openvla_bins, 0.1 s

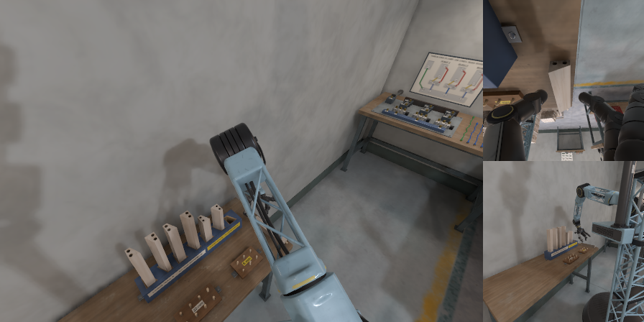R 97 278 1147, 33 90 29, 79 -43 44, 58, tips 0 -42 176, 30 123 159, 0 39 178, -30 124 157. Base. Camera 1021, 0 -77 -64

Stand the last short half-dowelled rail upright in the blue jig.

127 128 129 125 124 126 98 128 128 128 128 128 128 128 128 128 128 128 128 128 128 128
